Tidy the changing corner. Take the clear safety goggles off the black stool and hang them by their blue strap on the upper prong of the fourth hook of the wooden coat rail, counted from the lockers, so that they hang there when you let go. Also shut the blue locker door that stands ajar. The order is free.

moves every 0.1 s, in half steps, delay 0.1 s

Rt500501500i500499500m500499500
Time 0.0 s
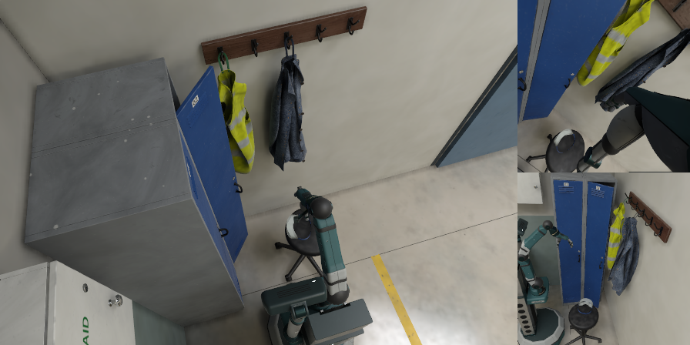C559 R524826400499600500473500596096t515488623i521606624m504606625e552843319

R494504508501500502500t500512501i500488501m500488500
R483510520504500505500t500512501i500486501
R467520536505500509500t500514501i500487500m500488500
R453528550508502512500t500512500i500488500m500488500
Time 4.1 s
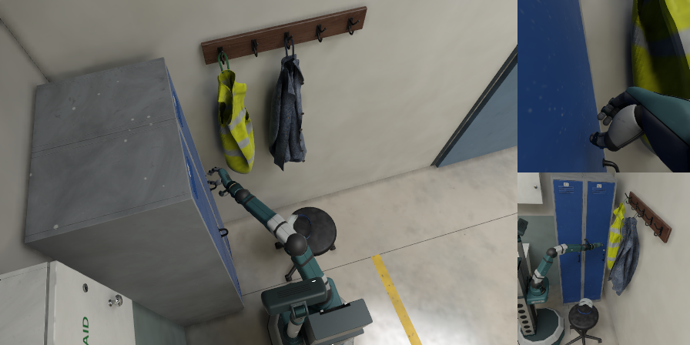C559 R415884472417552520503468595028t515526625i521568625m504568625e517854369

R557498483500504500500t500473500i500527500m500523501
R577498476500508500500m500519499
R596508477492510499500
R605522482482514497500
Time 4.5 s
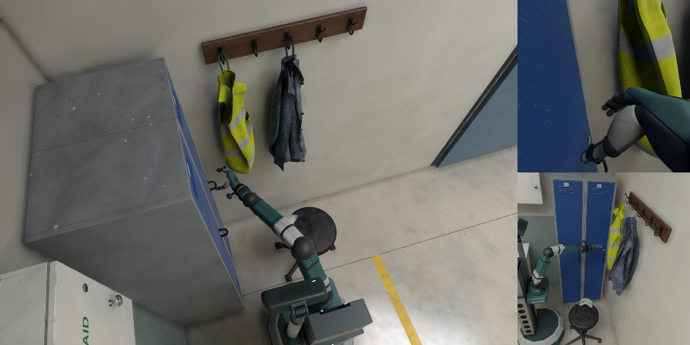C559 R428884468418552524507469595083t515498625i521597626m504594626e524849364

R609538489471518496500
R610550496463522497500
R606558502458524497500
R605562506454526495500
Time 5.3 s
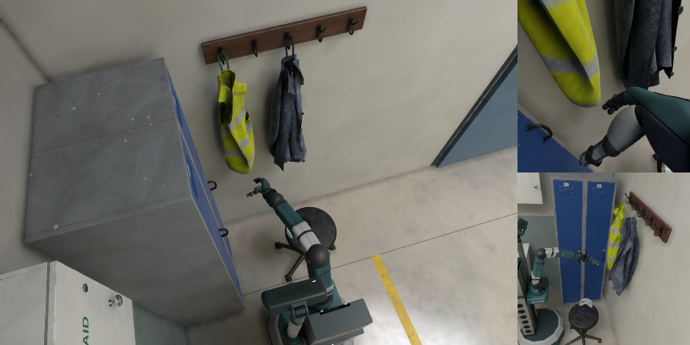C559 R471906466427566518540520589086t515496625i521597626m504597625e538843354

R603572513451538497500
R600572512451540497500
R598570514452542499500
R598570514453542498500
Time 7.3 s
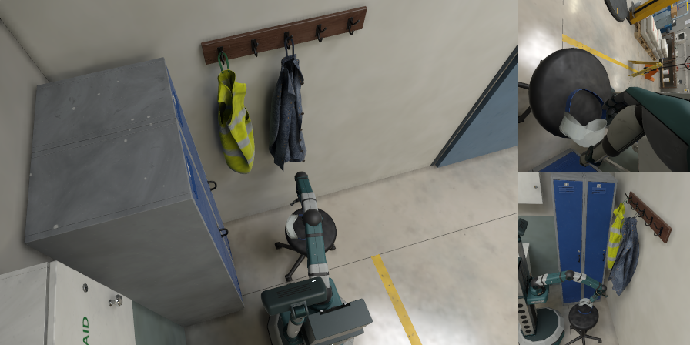C559 R533986469451585481570525434086t515496625i521597626m504597625e542894414

R499504498
hold
R500500500
hold
Ri500499500m500498500
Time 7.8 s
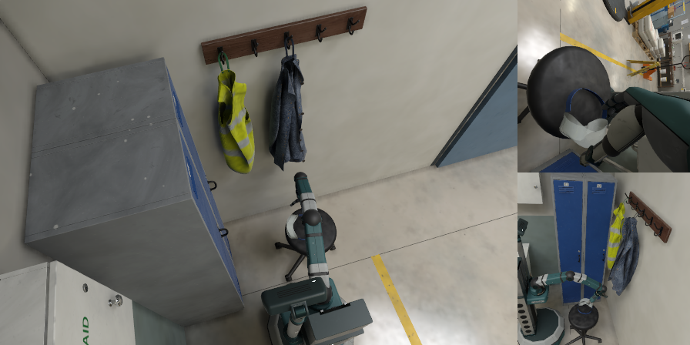C559 R533987469452585480570524433086t515496625i521597626m504597625e542896415

R496508498500498500500t500504500i500495500m500494500
R490520498
R483536496500496500500i500496500m500495501
R478548493500496500500t500503500i500496500m500495501
R478554490498494501500t500503500i500496500m500495500
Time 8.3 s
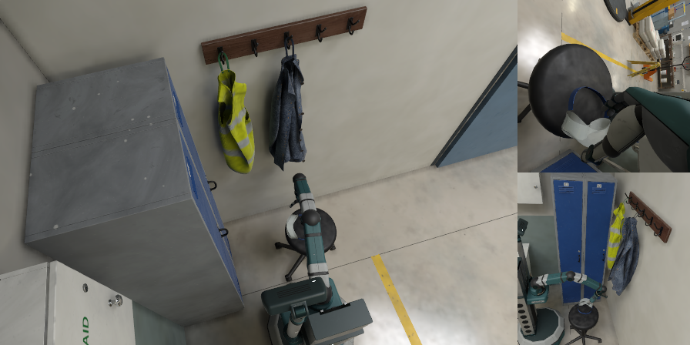C559 R531991469452585479571524434077t515500625i521592626m504591625e540898416

R482556491t500503500i500496500m500495500
R484552493500496500500t500503500i500496500m500495500
R486546493t500503500i500496500m500495500
R489536493500498500500t500503500i500496500m500495500
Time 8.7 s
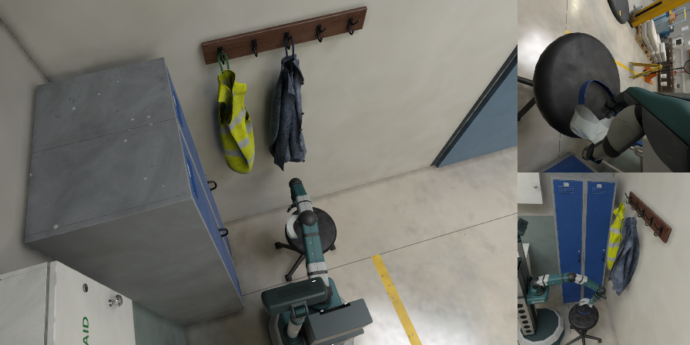C559 R527999467453585477574524437068t515504625i521587626m504585626e537904418

R493526495t500503500i500496500m500495500
R496514498t500503500i500495500m500495500
R497506500t500503500i500495500m500494500
Rt500504500i500495500m500494500
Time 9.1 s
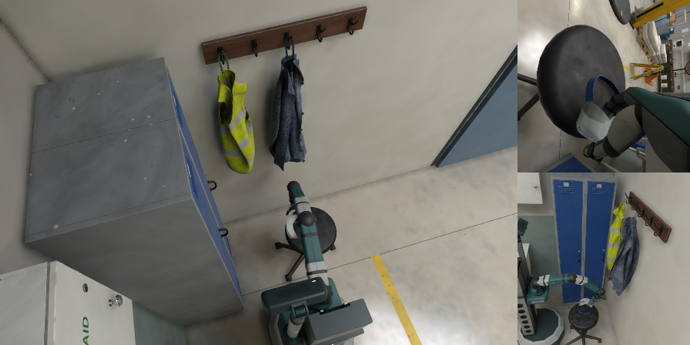C559 R525999466453585476574523437059t515507625i521582626m504579626e536908418

R500500500i500495500m500494500
Rt500504500i500495500m500494500
Rt500504500i500495500m500494500
Rt500505500i500495500m500499500
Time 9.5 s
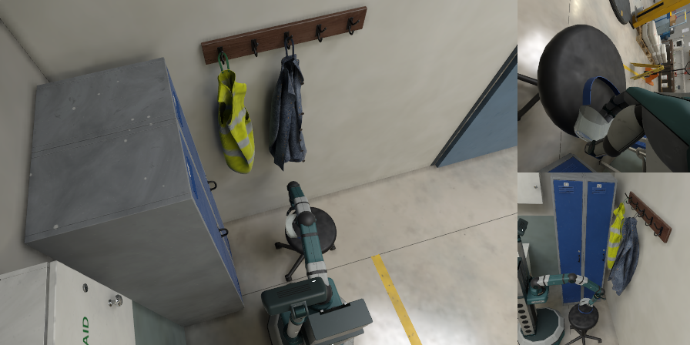C559 R525999466453585476574523437048t515511625i521576626m504572626e536908418

Rt500499500i500494500m500500499
Ri500494500
Ri500494500
Ri500494500
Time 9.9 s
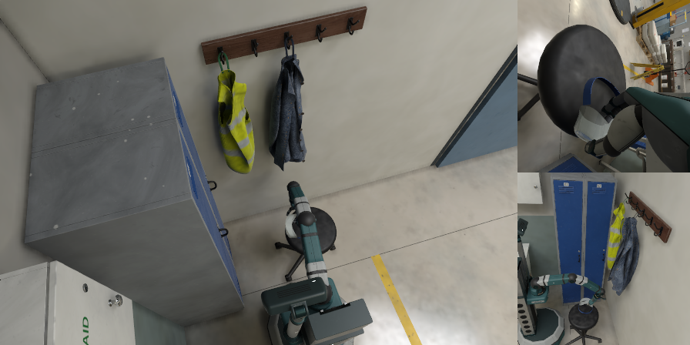C559 R525999466453585476574523437045t515511625i521569626m504571625e536908418

R500498500t500509499i500497499m500498500
R500492500t501519498i500493498m500495499e500490497
R500484500t502528495i500487495m500493498e500482500
R500478500i499485495m500493498e502476499
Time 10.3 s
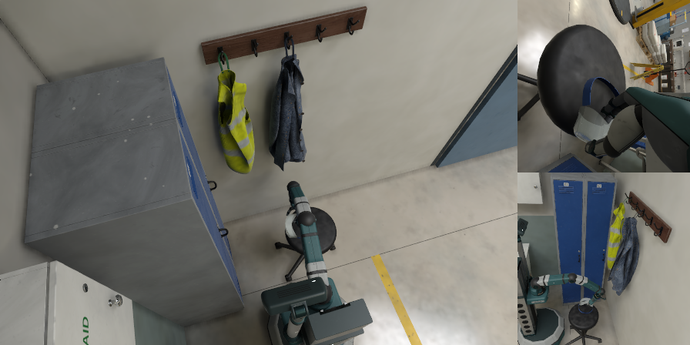C559 R525999466453585476574523437041t515513624i521567626m504570625e536907418

R500472500t502526495i499481494m500489497e500470500
R500464500t502525495e500464500
R500456500e500456500
R500452500e500452500
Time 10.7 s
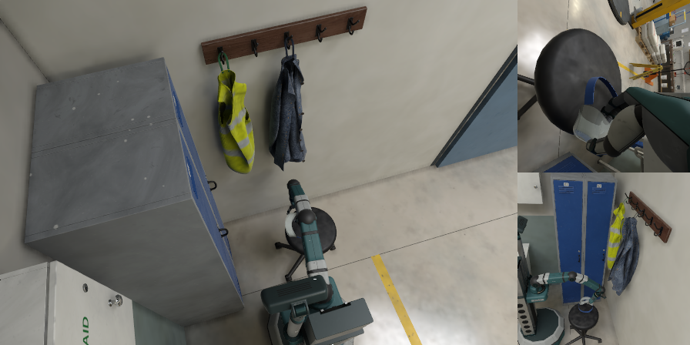C559 R525999466453585476574524437039t515514624i521567626m504569625e536901418

R500444500e502446499
R500438500e500442497
R500442500e500446497
R500452500e500452500
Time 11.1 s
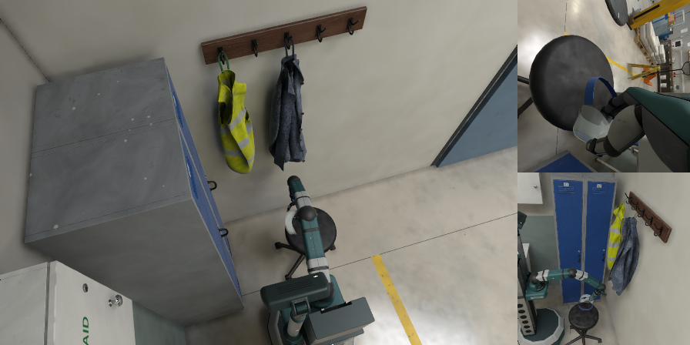C559 R525990466453585477574524437039t515514624i521567626m504569625e536890418

R500454500e500454500
R500454500e500452500
R500452500e500452500
R500454500e500452500
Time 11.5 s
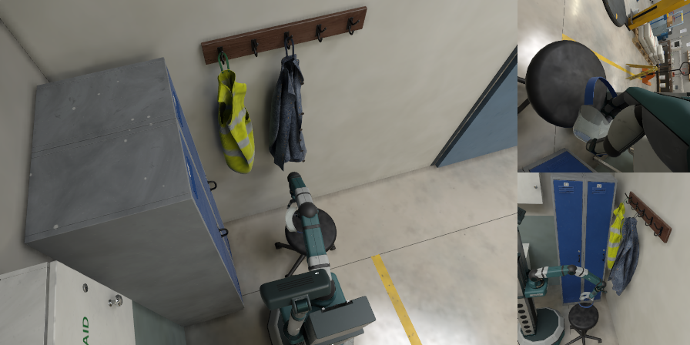C559 R525980466453585477574524437039t515514624i521567626m504569625e536880418

R500452500e500452500
R500452500e500452500
R500452500e500452500
R500452500e500452500
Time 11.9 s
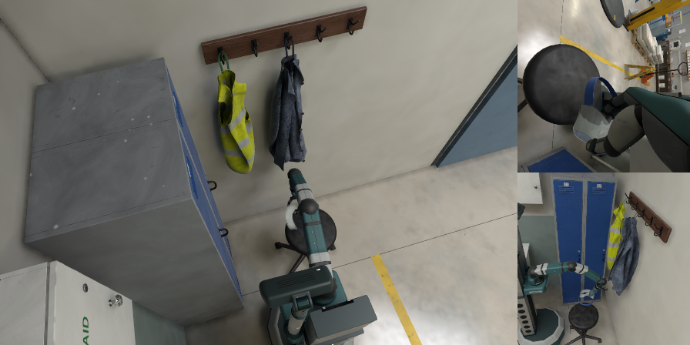C559 R525970466453585476574524437039t515514624i521567626m504569625e536870418

R500450500e500450500
R502450499e502450499
R502454499e500454500
R500454500e500454500
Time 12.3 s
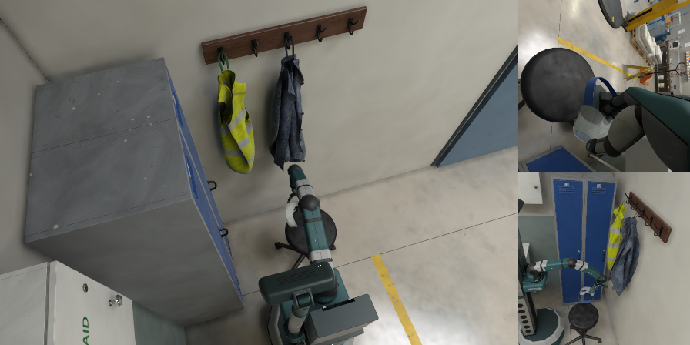C559 R525960466453585476574524437039t515514624i521567626m504569625e536860418

R500454500e500454500
R500452500e500452500
R500452500e500452500
R500454500e500454500
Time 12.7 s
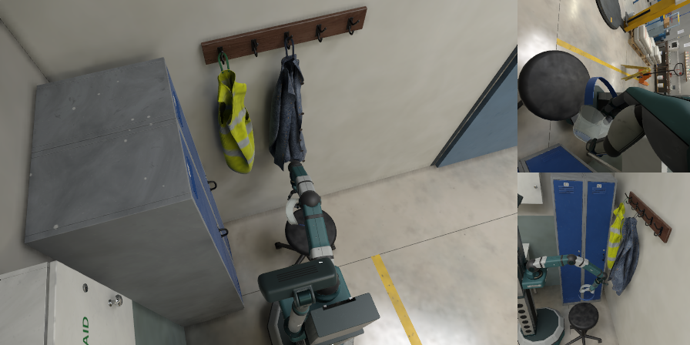C559 R525950466453585476574524437039t515514624i521567626m504569625e536850418

R500452500e500452500
R500450500e500452500
R500450500e500450500
R500454500e500452500
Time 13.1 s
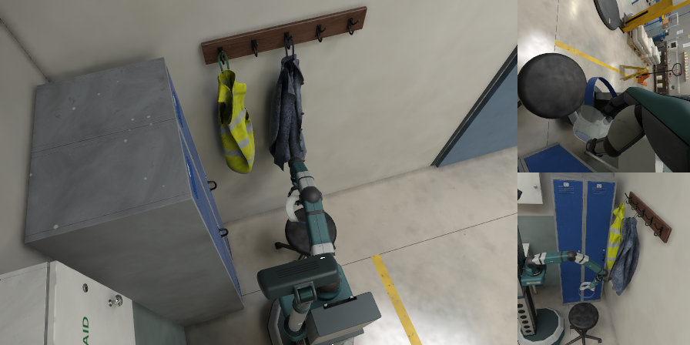C559 R525940466453585476574524437039t515514624i521567626m504569625e536840418

R500454500e500452500
R500452500e500452500
R500450500e500452500
R500452500e500452500
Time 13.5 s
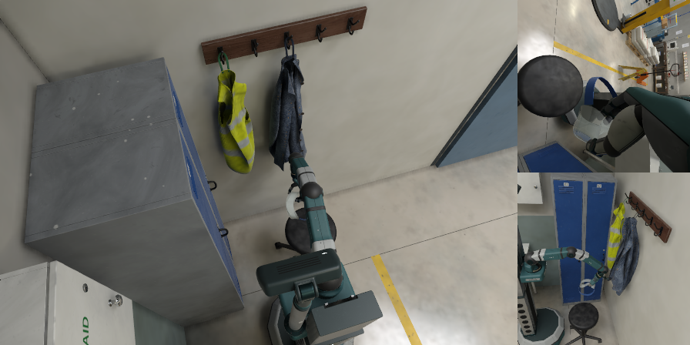C559 R525930466453585477574524437039t515514624i521567626m504569626e536830418

R500456500e500456500
R500464500e500460500
R500472500e500468500
R500478500e499476498
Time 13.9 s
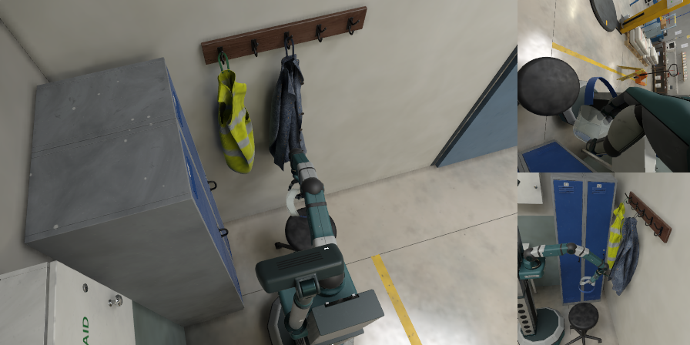C559 R525921466453585477574524437039t515514624i521567626m504569626e536821418

R500486500
R500490500
Rt503526495m501490496
hold
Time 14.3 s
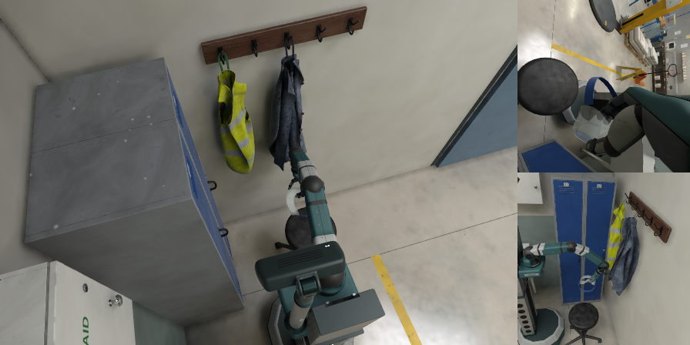C559 R525918466453585476574523437039t515514624i521567626m504569625e536818418

hold
R506480500507496505500
R514458501515492508500
R521430503524488513500
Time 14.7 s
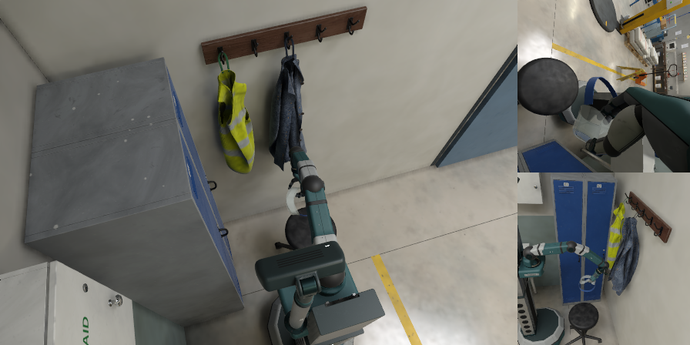C559 R525917466453585477575525438039t516514624i522567626m505569625e536816418

R527412504529484515500
R529396507534480516500
R532386507539476514500
R532380507542474512500
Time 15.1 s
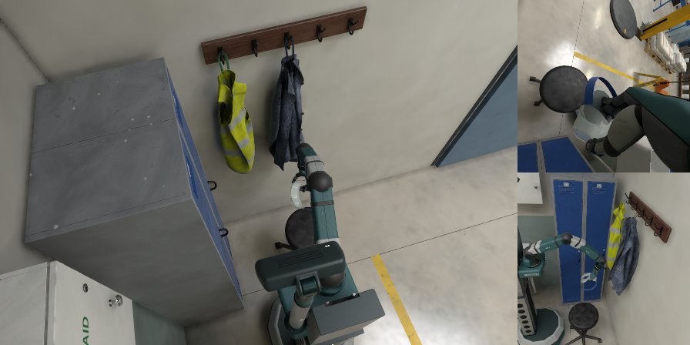C559 R531900467446583489577544454039t516514624i522567626m505568625e541794409

R532380507542474509500
R532382510542474506500
R532382510541472502500
R532382510541472499500
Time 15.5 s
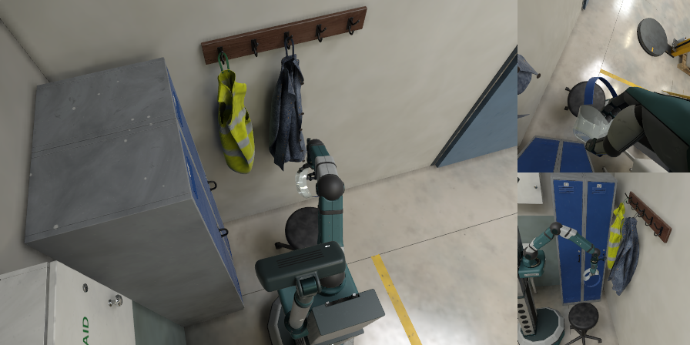C559 R537878469441581502579558481039t516514624i522567626m505568625e546772391

R533382508543472495500
R533380508543472492500
R531382508542474488500
R530382511541474486500
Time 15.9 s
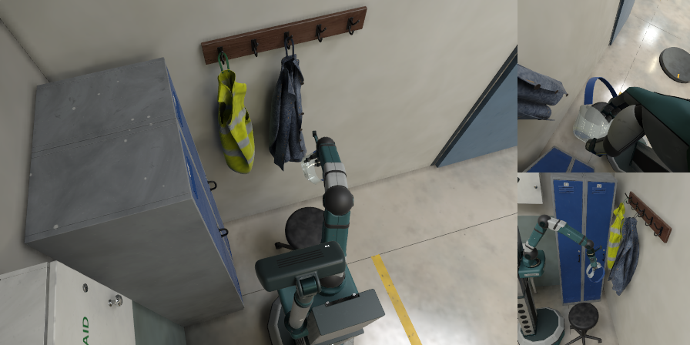C559 R544851472441579516580556520039t516514624i522567626m505568625e549760372

R529382512541474483500
R527380514540476479500
R524382513540476476500
R523382515539478475500
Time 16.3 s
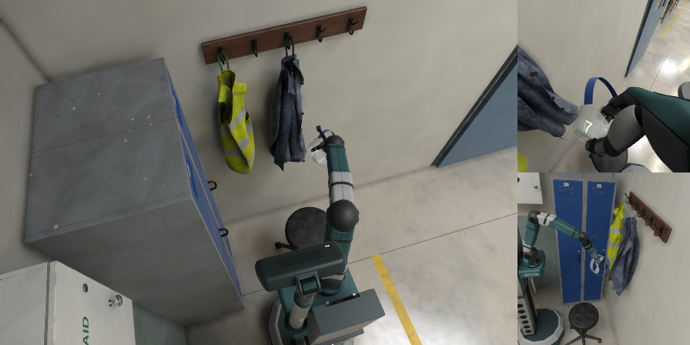C559 R550826475446579529579536549039t516514624i521567626m505568625e549754357

R520382517540478473500
R518380521541480471500
R515380521539482469500
R512382524537482469500
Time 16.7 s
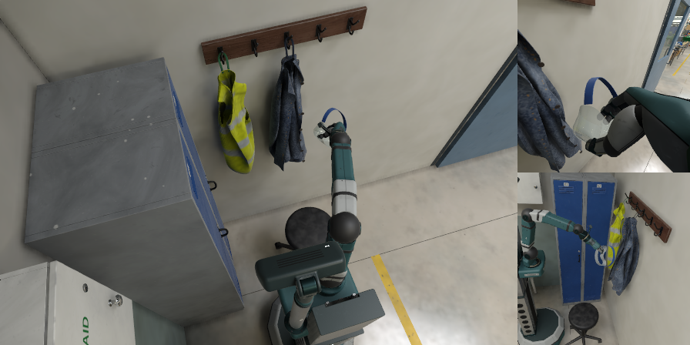C559 R555801479456578544573503568039t516514624i521567626m505568625e548752347

R508382528535484467500
R502384533535486467500
R496386538534486469500
R488388542534488469500
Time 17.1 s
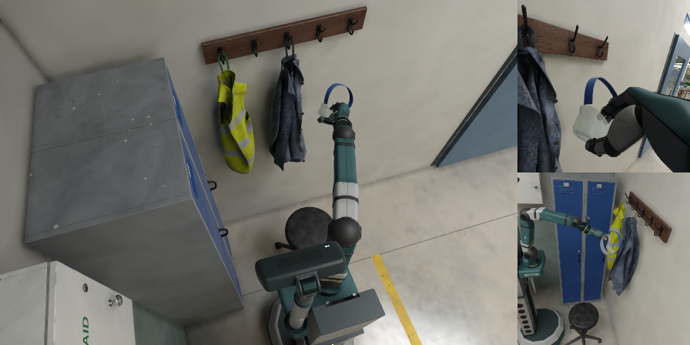C559 R557776485468575558561469573039t516514624i521567626m505568625e548752344

R485392544532488470500
R485404541530492474500
R489420533526494478500
R491442523518496484500
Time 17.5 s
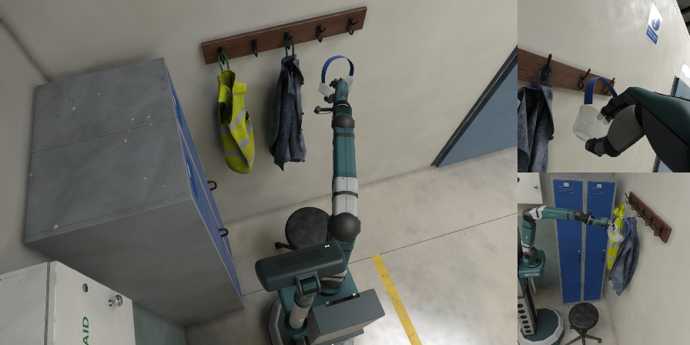C559 R555756493477567570547445569039t516514624i521566626m505568625e548753350

R493460516512498490500
R495478510508498494500
R498490504
R500496500503500500500
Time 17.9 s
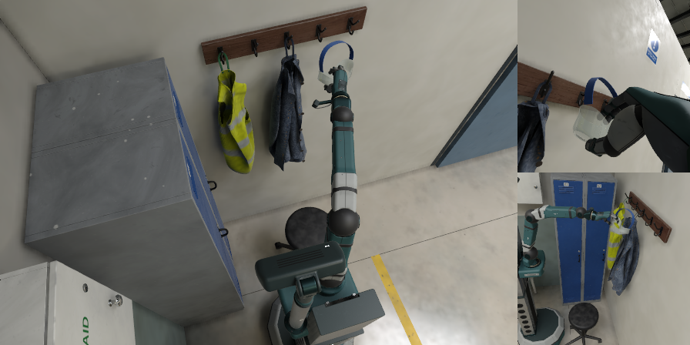C559 R554744498482561577538432563039t516514624i521566626m505568625e549753354

hold
hold
hold
R495500522503498497500
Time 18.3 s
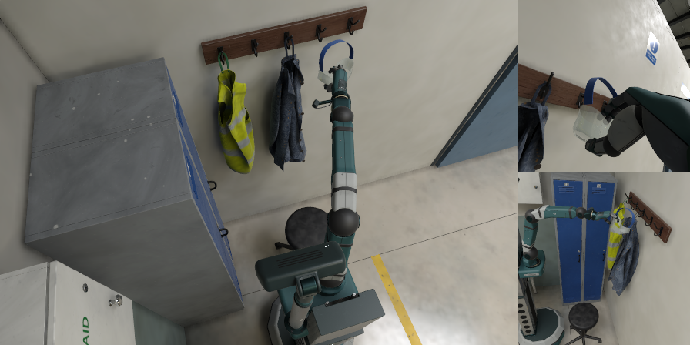C559 R554744499482560578538431562039t516514624i521566626m505568625e548753354

R492500549503498495500
R488500578505496493500
R484500595506496492500
R482502596508496491500
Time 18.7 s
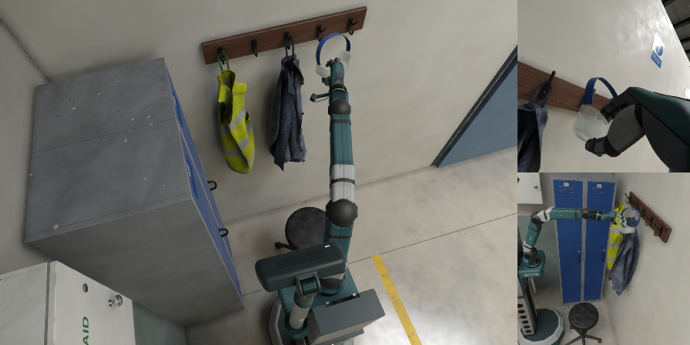C559 R552743510483559579534429561039t516514624i521566626m505568625e549756363

R483506591508496491500
R484514580510496494500
R486522570512498495500
R490532556513498497500
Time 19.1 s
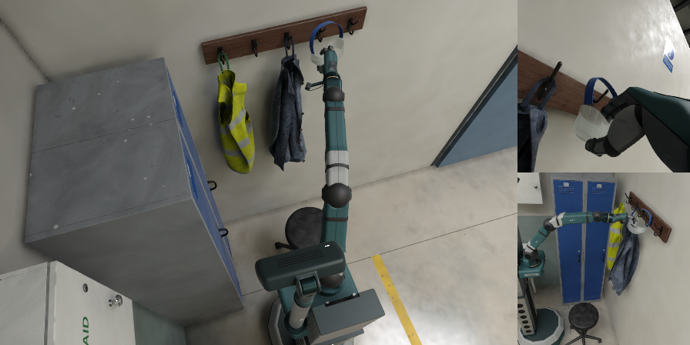C559 R549746528484556581529424558039t516514624i521566626m505568625e549766383

R494540542513498500500
R496544529513500500500
R497542521510500499500
R497536515508500501500
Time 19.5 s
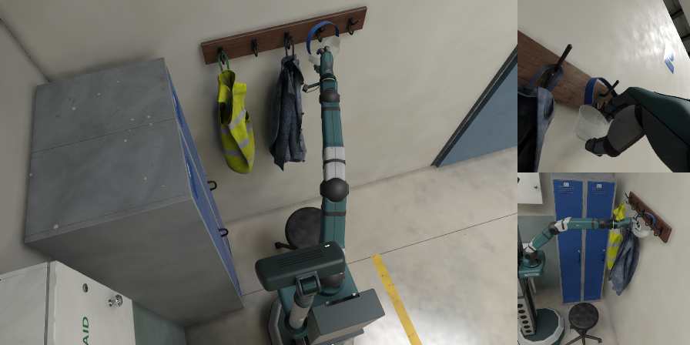C559 R548754537484549585527419552039t516514624i521566626m505568625e549772391

R499530508506500500500
R501522504504500499500
R501512502t500526495
R500506500
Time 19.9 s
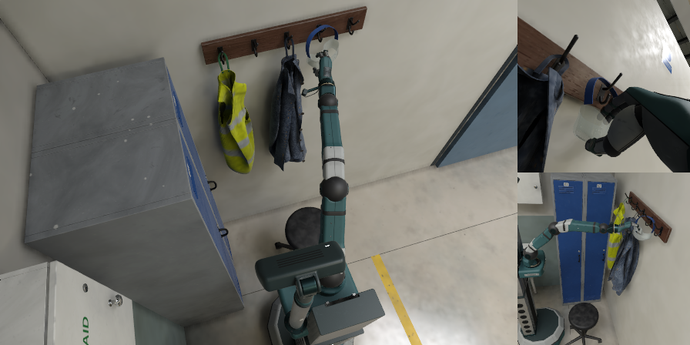C559 R547759539484546587527417549039t516514624i521566626m505568625e549772392

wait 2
Rt500520497i499487496m500493498
Rt500507499i500495499m500498499
Rt500499500i500501500m500501500
Rt500497500i500503500m500503500
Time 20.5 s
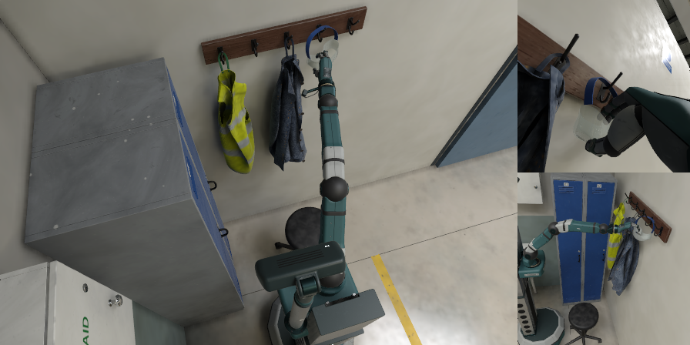C559 R547760539484546587527417549040t516513624i521567626m505568625e549772392

Rt500496500i500505500m500505500
R500500497t500486499i500523499m500519500
R503500485t500484499i500525499m500521500
R507500468t499491500i500518500m499517500
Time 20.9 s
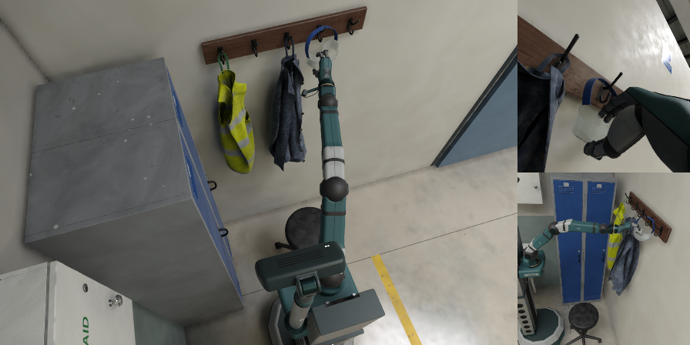C559 R547760539484546587527417549055t516506624i522576626m505576625e549772391

R513498447501502502500t499500500i500506500
R517500430500502500500
R519504418500504500500t500503500
R521506411
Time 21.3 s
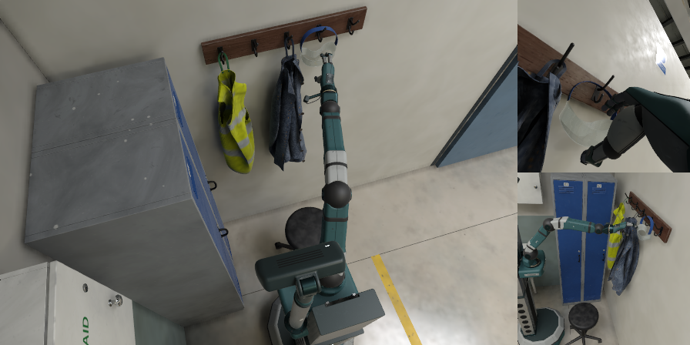C559 R550760529485545588528417548079t515499624i522593626m504593625e549764381

R522510408497504500500
R520512409497504500500
R519512418497504500500
R515510432
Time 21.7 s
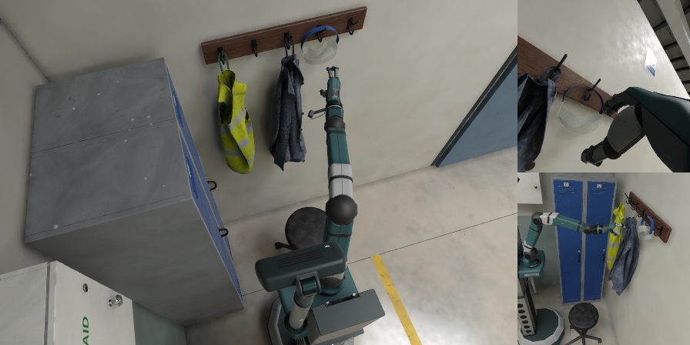C559 R554762510487545588529417547078t515500624i522593626m504593625e549756363

R511508451500502500500
R507506468500502500500
R504506483
R504502492
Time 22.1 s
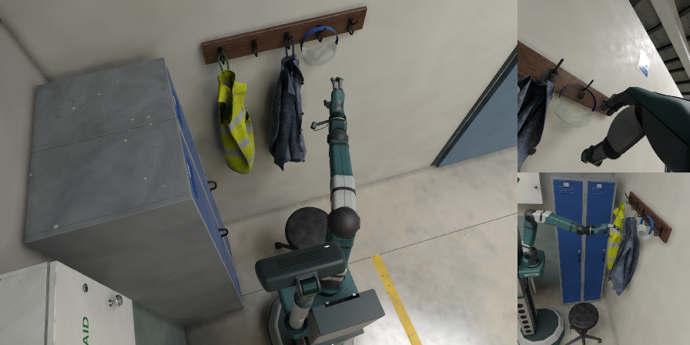C559 R557763499489545589530417546078t515500624i522593626m504593625e549753352

hold
hold
hold
hold
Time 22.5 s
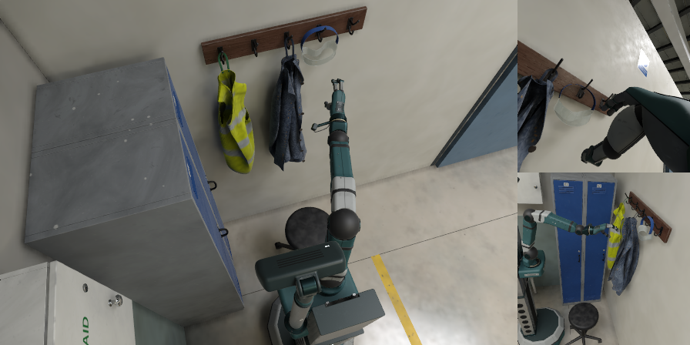C559 R557764498489545589530417546078t515500624i522593626m504593625e548753351

hold
hold
hold
hold
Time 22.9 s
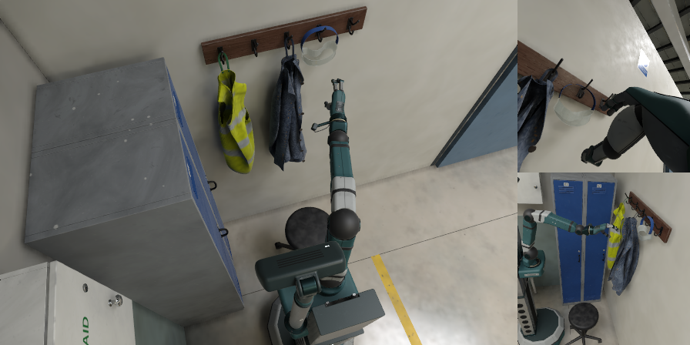C559 R557764498489545588530417546078t515500624i522593626m504593625e548753351

hold
hold
hold
hold
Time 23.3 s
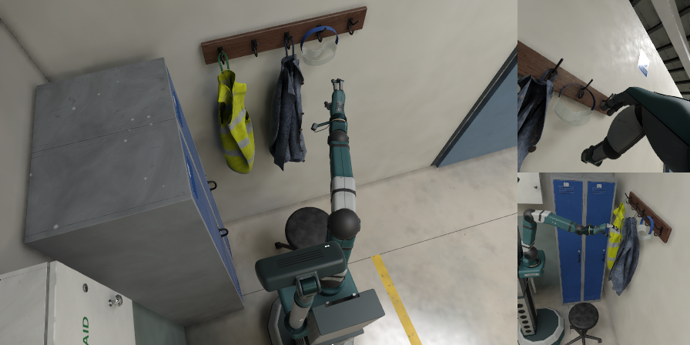C559 R557764498489545588530417546078t515500624i522593626m504593625e548753351

hold
hold
hold
hold
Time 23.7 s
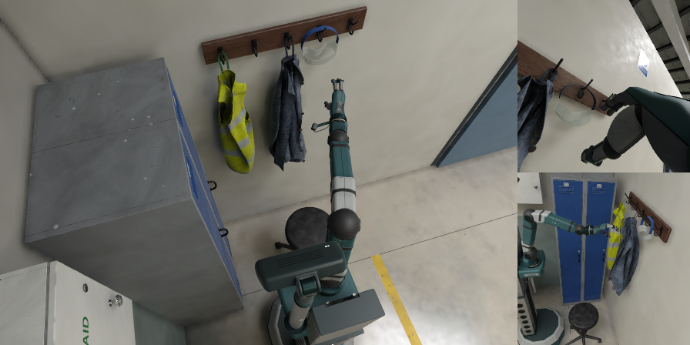C559 R557764498489545588530417546078t515500624i522593626m504593625e548753351

hold
hold
hold
hold
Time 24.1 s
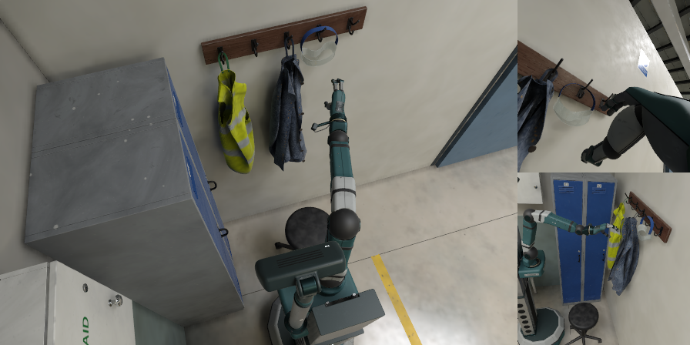C559 R557764498489545588530417546078t515500624i522593626m504593625e548753351

done
